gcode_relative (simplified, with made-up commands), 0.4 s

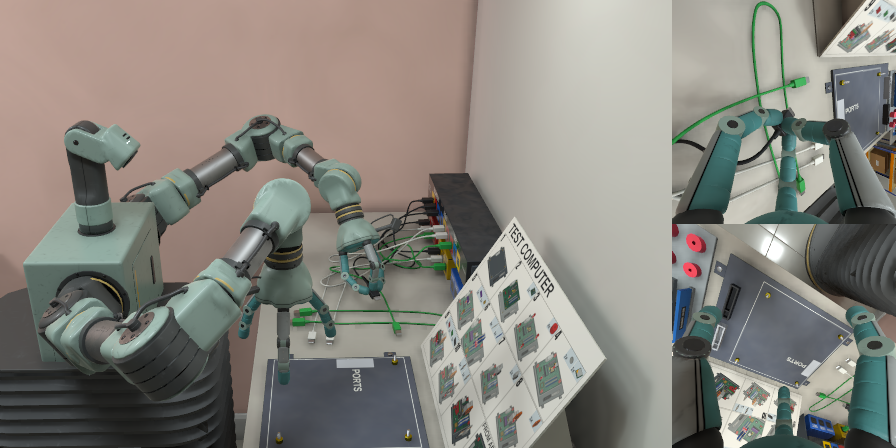R 388 -271 164, 0 0 -100, 0 100 0, 142, tips 0 -82 147, 71 41 147, -71 41 147. L 553 93 61, 27 -56 -78, 34 -71 62, 7, tips 0 6 140, 14 -3 144, -15 -1 143. Base. Camera 446 -1233 805, 2 91 -41, 100 -2 0

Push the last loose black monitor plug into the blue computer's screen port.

T2 G91 G1 X31.9 Y32.7 Z-1.5 A-0.1 B0.0 C25.9 S5.7
T2 M100 (thumb) 0.0 -1.2 -0.4
